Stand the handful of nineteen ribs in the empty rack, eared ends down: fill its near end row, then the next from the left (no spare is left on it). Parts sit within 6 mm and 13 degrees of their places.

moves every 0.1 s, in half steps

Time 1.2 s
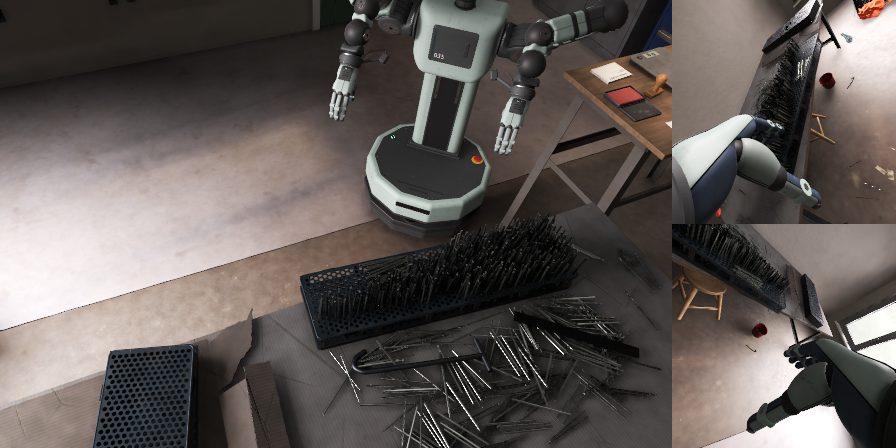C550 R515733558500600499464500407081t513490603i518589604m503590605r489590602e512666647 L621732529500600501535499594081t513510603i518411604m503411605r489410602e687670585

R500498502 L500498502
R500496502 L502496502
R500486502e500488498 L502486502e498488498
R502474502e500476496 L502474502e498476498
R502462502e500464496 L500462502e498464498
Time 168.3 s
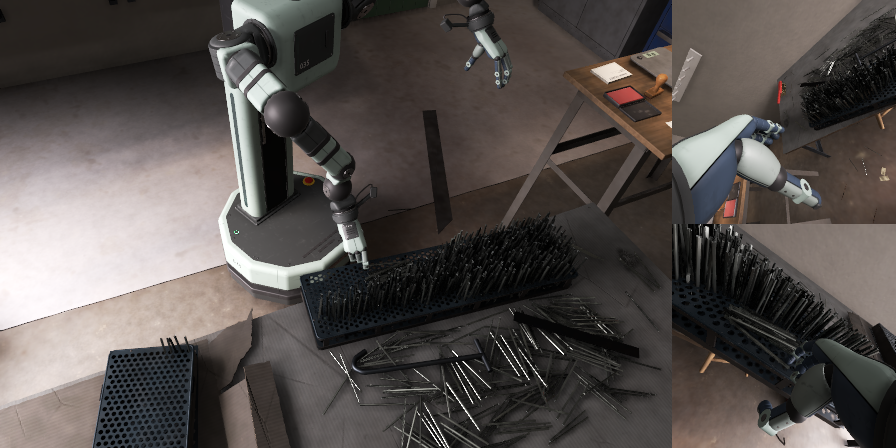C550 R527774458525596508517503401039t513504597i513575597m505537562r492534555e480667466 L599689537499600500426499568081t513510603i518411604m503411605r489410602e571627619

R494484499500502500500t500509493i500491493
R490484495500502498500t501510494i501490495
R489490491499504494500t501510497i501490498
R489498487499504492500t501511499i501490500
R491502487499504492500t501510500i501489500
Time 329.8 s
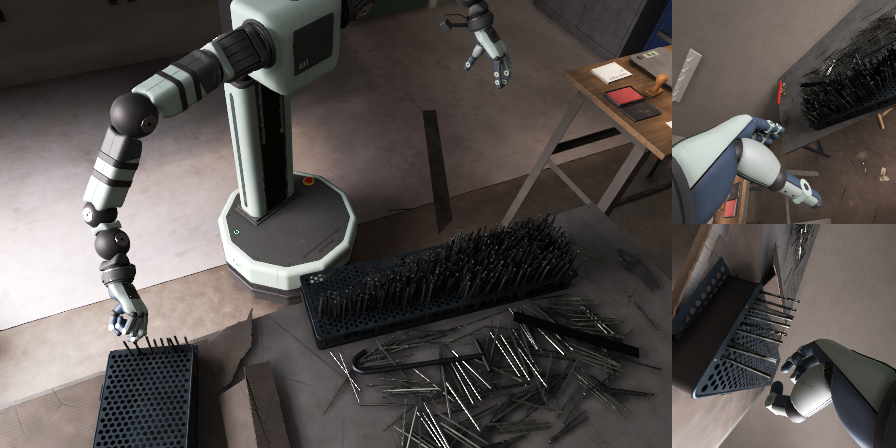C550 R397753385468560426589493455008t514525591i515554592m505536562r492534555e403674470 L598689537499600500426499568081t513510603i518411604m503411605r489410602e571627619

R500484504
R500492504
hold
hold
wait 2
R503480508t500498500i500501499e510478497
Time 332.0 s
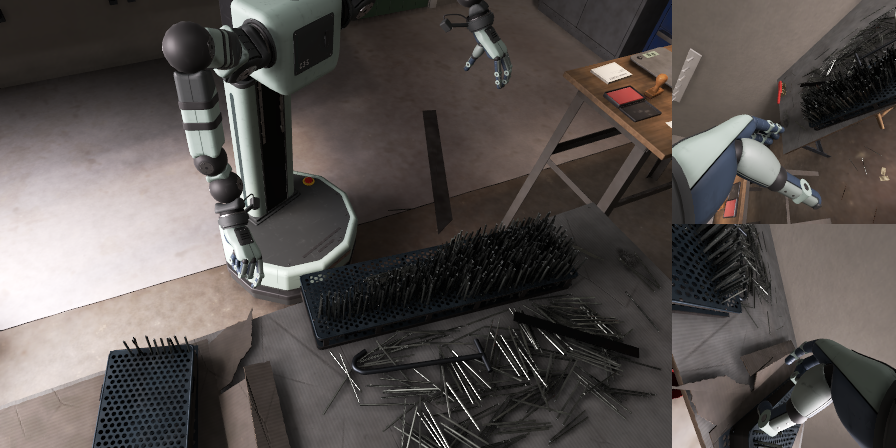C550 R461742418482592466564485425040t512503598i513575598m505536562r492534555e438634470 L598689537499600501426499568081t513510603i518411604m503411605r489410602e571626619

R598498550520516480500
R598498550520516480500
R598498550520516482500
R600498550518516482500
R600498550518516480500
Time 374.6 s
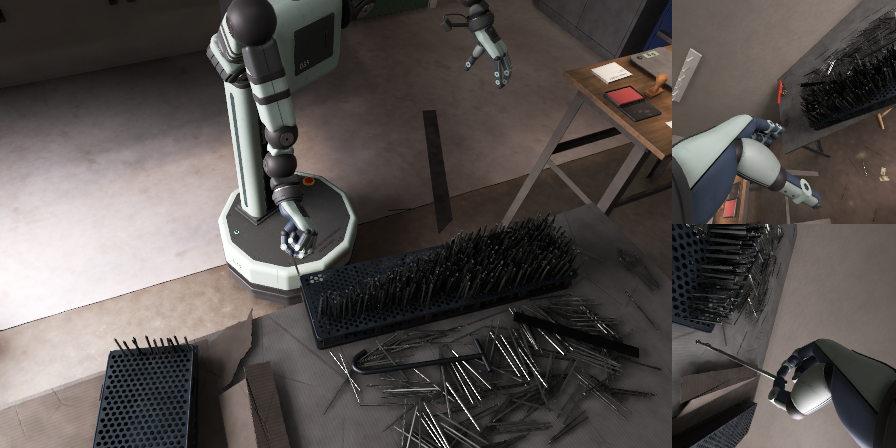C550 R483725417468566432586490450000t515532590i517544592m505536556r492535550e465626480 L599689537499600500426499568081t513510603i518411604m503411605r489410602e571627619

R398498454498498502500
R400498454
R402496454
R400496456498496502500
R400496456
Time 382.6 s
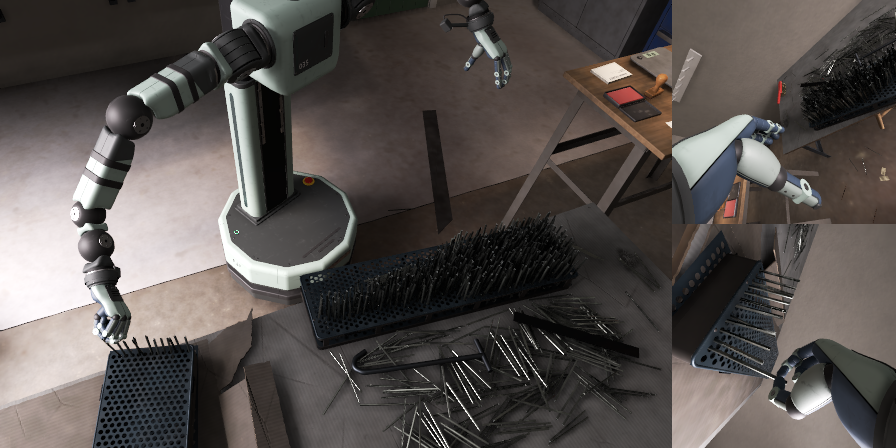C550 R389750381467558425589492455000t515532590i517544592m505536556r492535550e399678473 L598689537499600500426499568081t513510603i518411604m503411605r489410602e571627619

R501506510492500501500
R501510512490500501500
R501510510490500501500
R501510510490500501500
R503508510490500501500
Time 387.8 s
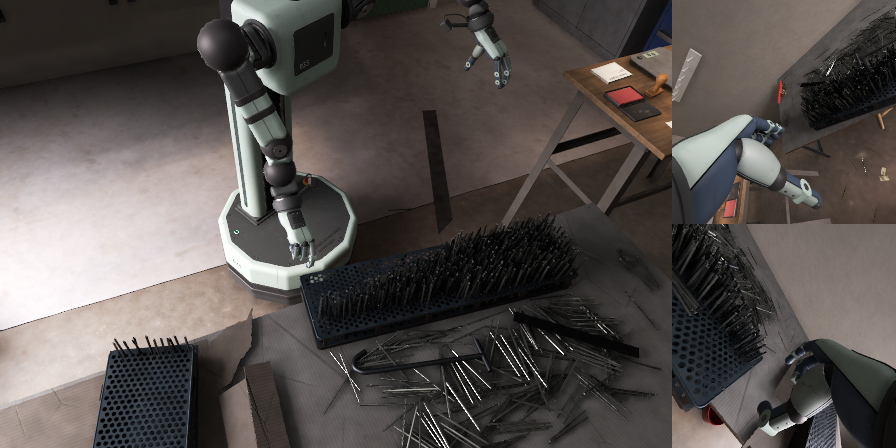C550 R492742434497599484547487413040t513503598i513575598m505536562r492534555e452633471 L599689537499600500426499568081t513510603i518411604m503411605r489410602e571627619

R598502546520514480500e562506506
R594512543522514480500e560516502
R590526541522514480500e557530496
R579550536522514478500e554550487
R568568529520514480500e548566479
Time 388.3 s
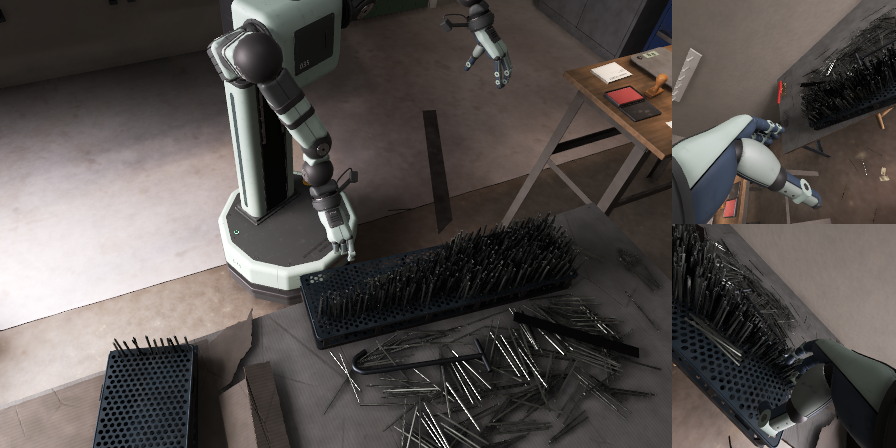C550 R516750445514599503534498406040t513503598i513575598m505536562r492534555e468639471 L599689537499600500426499568081t513510603i518411604m503411605r489410602e571627619

R548576521518510484500e540572478
R531570513514508485500e526568478
R515550508507506491500e514550485
R508528505503504494500e505530490
R504514504502500496500e504516496
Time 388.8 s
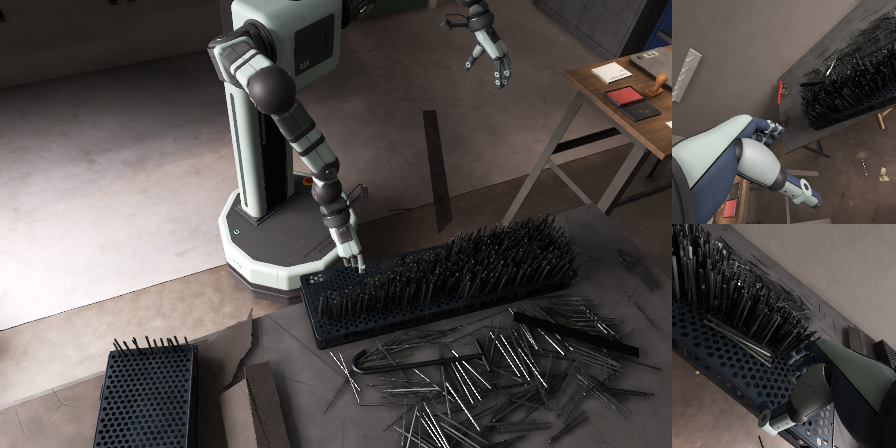C550 R523764448523597510528503404040t513503598i513575598m505536562r492534555e474653467 L599689537499600500426499568081t513510603i518411604m503411605r489410602e571627619

R502508502
hold
hold
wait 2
R498500500500502500500
hold
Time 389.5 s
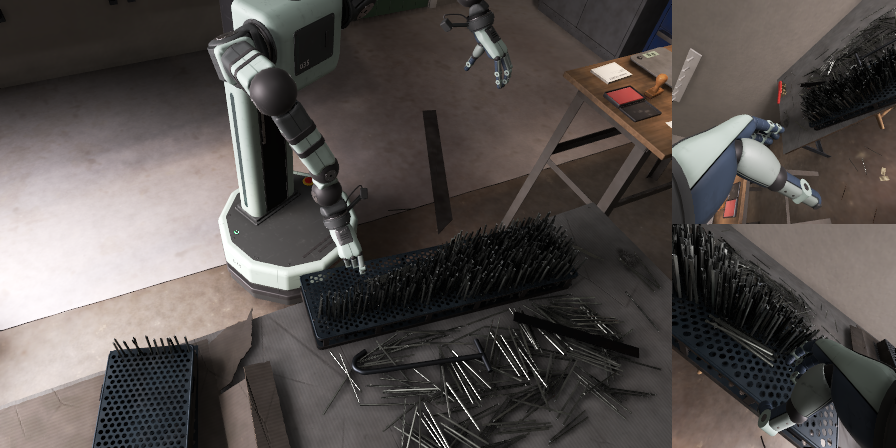C550 R523765448524597510528503404040t513503598i513575598m505536562r492534555e474654466 L599689537499600500426499568081t513510603i518411604m503411605r489410602e571627619

hold
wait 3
R496498500
hold
hold
hold
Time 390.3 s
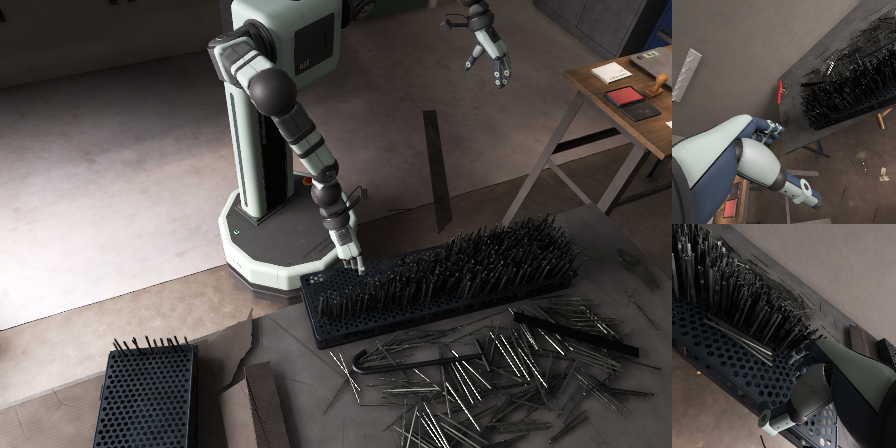C550 R523765447524597510528503404040t513503598i513575598m505536562r492534555e474654466 L599689537499600500426499568081t513510603i518411604m503411605r489410602e571627619

R508512501500496500500
R518524498500492500500
R518528498500492500500
R514524497500494498500
R506518501
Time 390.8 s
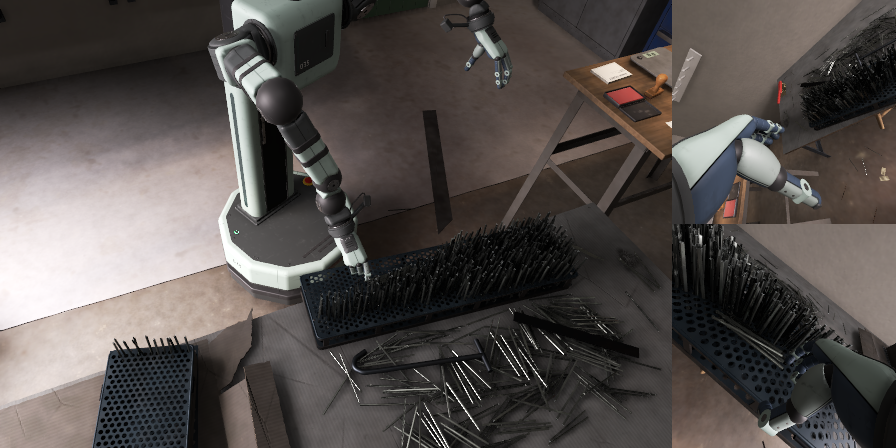C550 R527771447524596512533504406040t513503598i513575598m505536562r492534555e477659466 L599689537499600500426499568081t513510603i518411604m503411605r489410602e571627619

R502512500500498500500
hold
R500502500
hold
hold
hold
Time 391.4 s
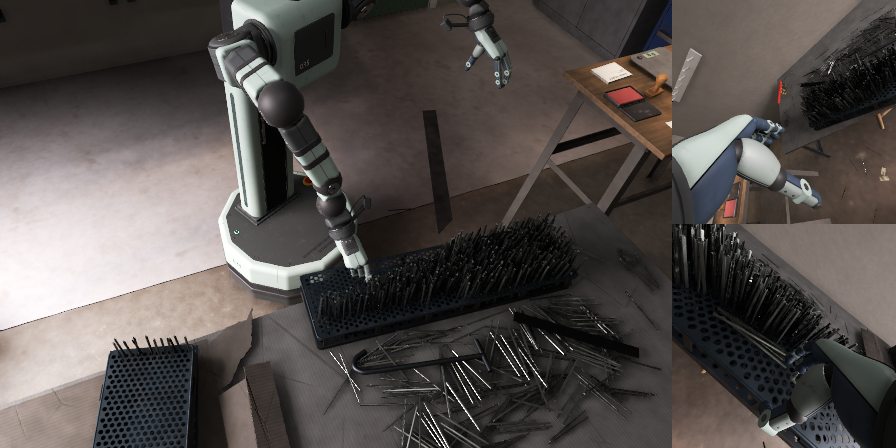C550 R527772447523597512534504406040t513503598i513575598m505536562r492534555e478661466 L599689537499600500426499568081t513510603i518411604m503411605r489410602e571627619

R500504502
R500508502
R500508502
R500506504500502500500
R499504506
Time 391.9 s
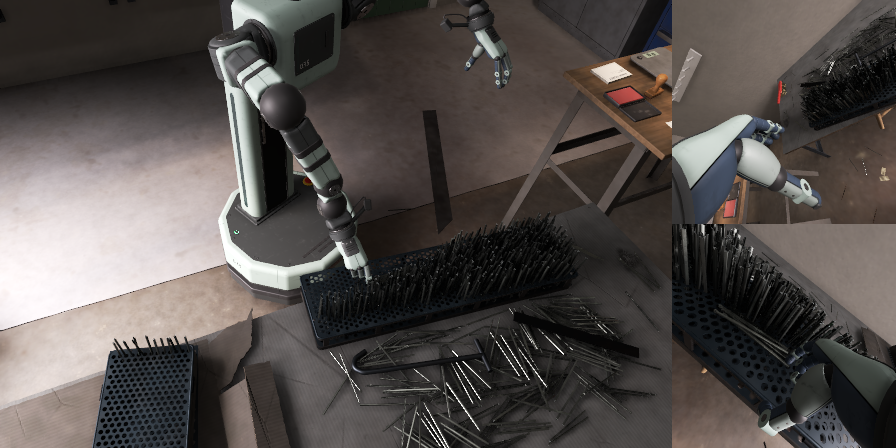C550 R527774447523597512533504406040t513503598i513576598m505536562r492534555e479663466 L599689537499600500426499568081t513510603i518411604m503411605r489410602e571627619

R499502506500504500500
R497500506500504500500
R497500506500504500500i500500501
R499500508500506500500
R499500510500508500500
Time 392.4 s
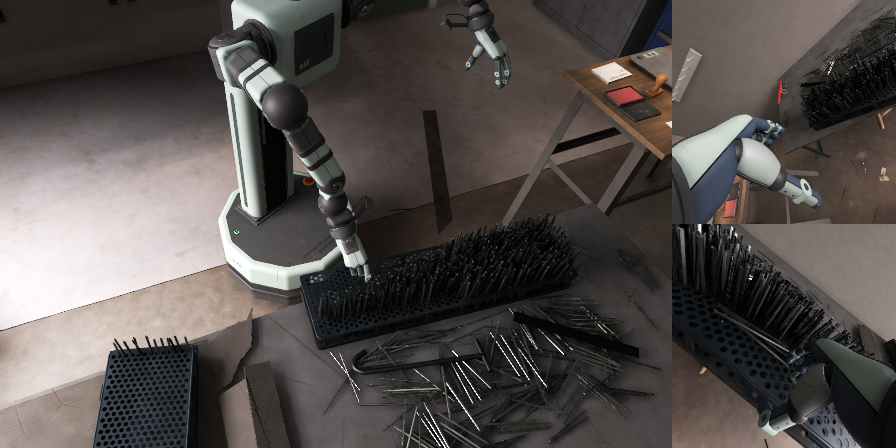C550 R527774448524597510529503404041t513503598i513577598m505536562r492534555e480663467 L599689537499600500426499568081t513510603i518411604m503411605r489410602e571627619

R499500512500510500500
R499500512500510500500i500498500
R501500512500510500500
R501502514500510500500
R499500512500510500500i500498500
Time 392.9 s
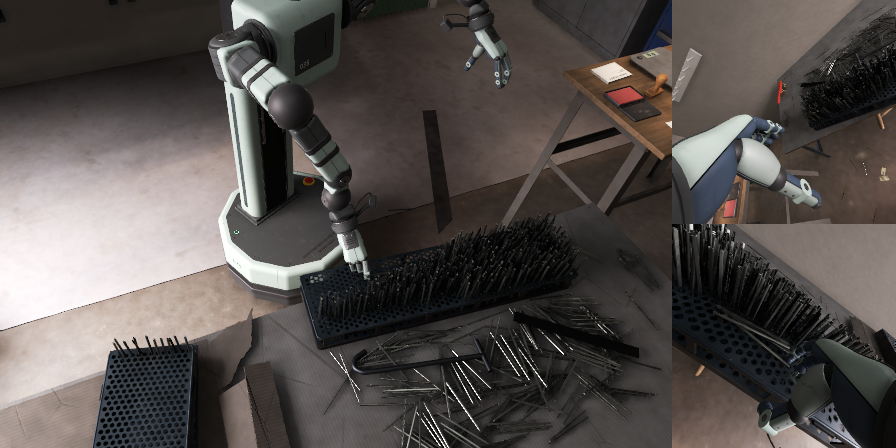C550 R528774451525597508520503402042t513503598i513578598m505536562r492534555e482664468 L599689537499600500426499568081t513510603i518411604m503411605r489410602e571627619

R499500514502510500500
R499500514502510500500i500496500
R501500514500510500500
R499500510500510500500i500497500
R499496508500508500500t500502498i500497498
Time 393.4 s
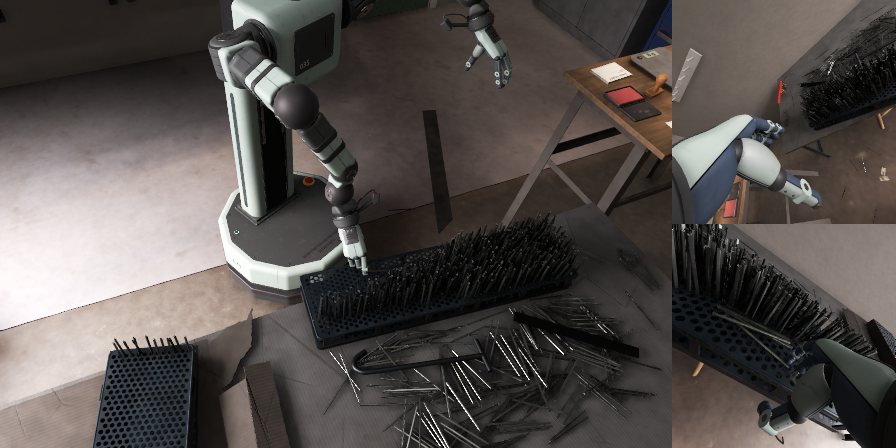C550 R528774454526596506511503401040t513503598i513575598m505536562r492534555e485665469 L599689537499600500426499568081t513510603i518411604m503411605r489410602e571627619

R498488504t500505495i500499500
R494482497500502500500t500508493i500501500
R491484491500502496500t501510495
R489492489499504494500t501510497i500501500
R489498489499504492500t501511499
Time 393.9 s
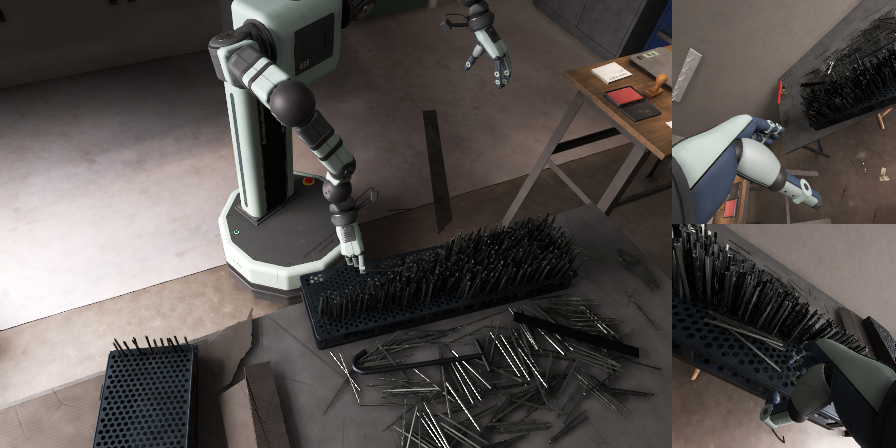C550 R526772453528596505508503400028t514515591i513575598m505536562r492534555e483663469 L599689537499600500426499568081t513510603i518411604m503411605r489410602e571627619

R489502489499504492500t501511499
R489502489499504492500t501508500
R489504489499504492500
R489504489499504490500
R489502487499504490500
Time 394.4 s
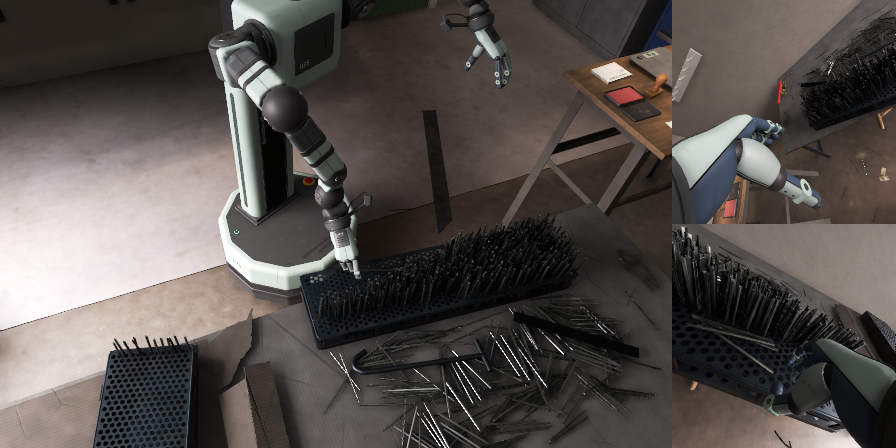C550 R524773449536593503505501400019t515524591i513575598m505536562r492534555e480664466 L599689537499600500426499568081t513510603i518411604m503411605r489410602e571627619

R491502487499504492500
R491502489499504492500t500501500
R491502491499504492500t500502500
R493502491499502492500t500499500i500499500
R494502495t499496499i500492500m500500499r500500499
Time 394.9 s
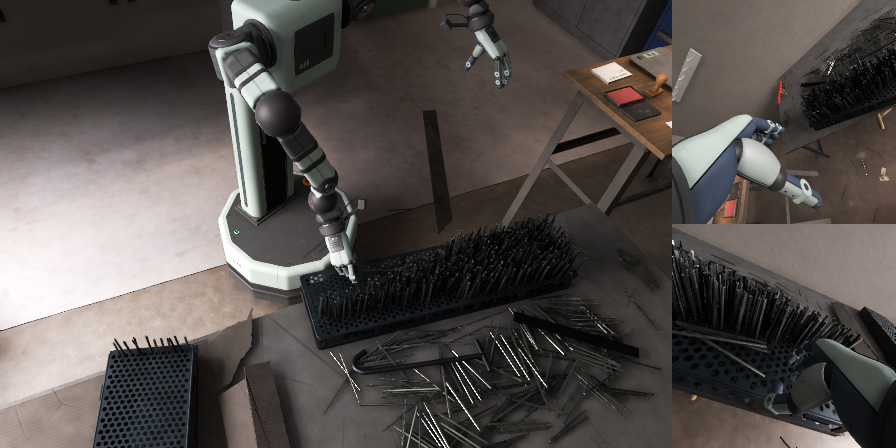C550 R522773446542591501502500400018t515525591i513574598m505536562r492534555e476666464 L599689537499600500426499568081t513510603i518411604m503411605r489410602e571627619

Rt499492500i500499499m500500501r500500501
Rt500496500i500497494m500500501r500500501
Rt500502500i500496494m500500501r500500501
Rt501507500i501492495
Ri501490498
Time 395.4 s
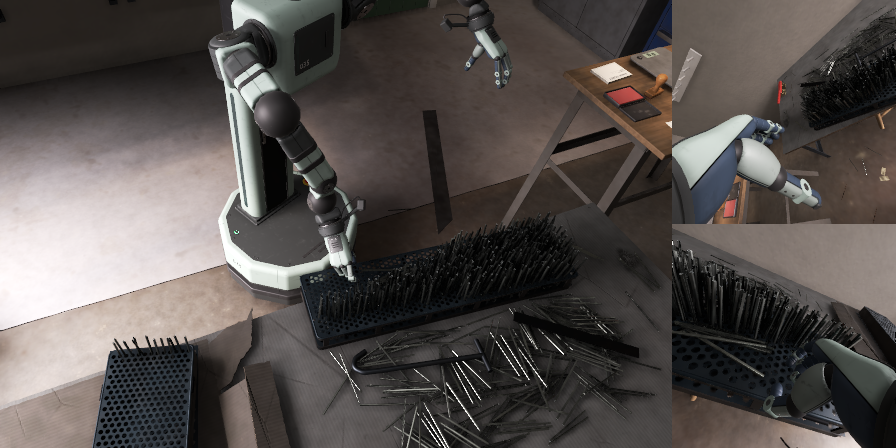C550 R522773446542591501502500400014t514524591i513566592m505536563r492534556e476666464 L599689537499600500426499568081t513510603i518411604m503411605r489410602e571627619

Ri501490500
Ri501490500
Rt500498499i501497499m500500499r500500499
Rt500502497i502492496m500500498r500500498
Rt499494500i500498500m500500499r500500499
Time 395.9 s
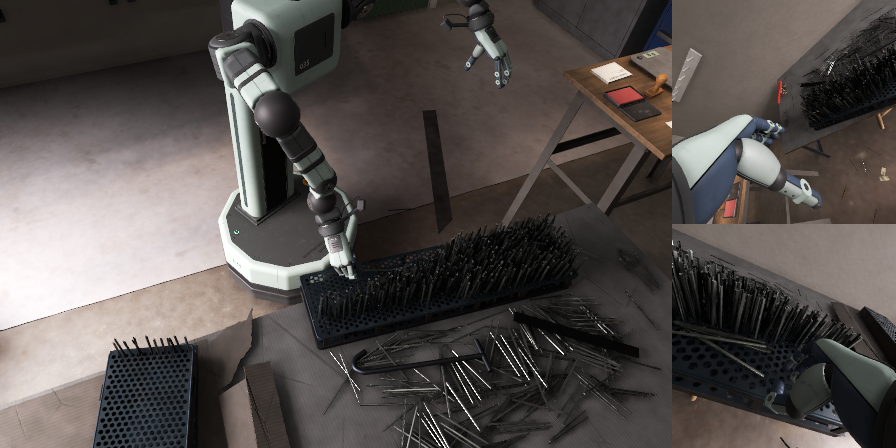C550 R522773446542591501502500400006t515527589i515554590m505536562r492534555e476666464 L599689537499600500426499568081t513510603i518411604m503411605r489410602e571627619

Rt500498501i500497501
Rt500499501i499501502m500500501r500500501
Rt501508497i501494497m500500499r500500499
Rt500501500i500498500m500500501r500500501
R504500500500502500500t500501500i500499500
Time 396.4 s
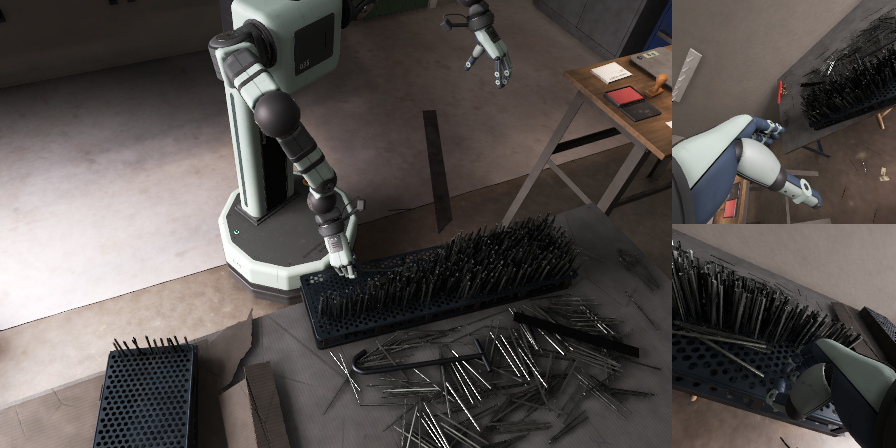C550 R522773446542591501502500400003t515528589i515550590m505536562r492534555e476666464 L599689537499600500426499568081t513510603i518411604m503411605r489410602e571627619

R516502504t500504499i500496499m500500499r500500499
R528504505500504500500t500499501i500501501m500501500r500500501
R532506505500504500500
R528508505500504500500t500497502r500500501
R518508504t500499501m500500501
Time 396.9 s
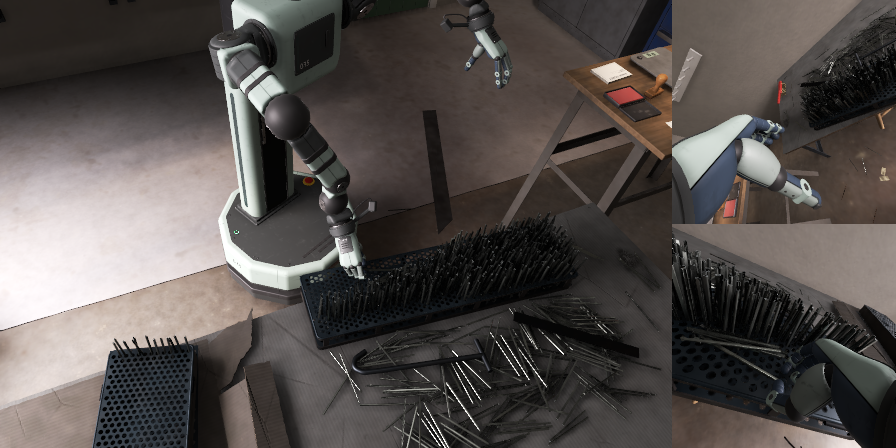C550 R529775447542591500499500400005t515527590i515552592m505537562r492534556e481669466 L599689537499600500426499568081t513510603i518411604m503411605r489410602e571627619

R510506503
R502504502
hold
R498500500
Rt500503500i500498500
Rt500506500i500495500
hold
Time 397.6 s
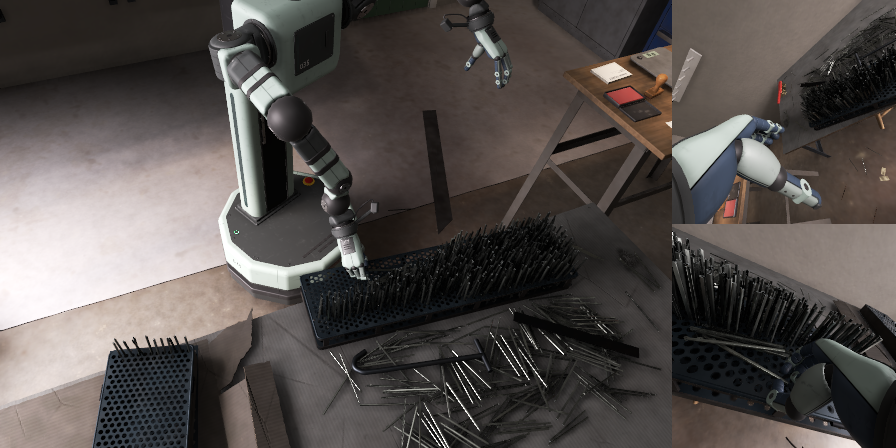C550 R530776447542591499499500400002t515529591i515550592m505537562r492534556e482670467 L599689537499600500426499568081t513510603i518411604m503411605r489410602e571627619

Ri501495500
Rt500503500i501495500
Rt500503500i501495500
Rt500499499i500499499
Rt500501498i500498498m500500499r500500499
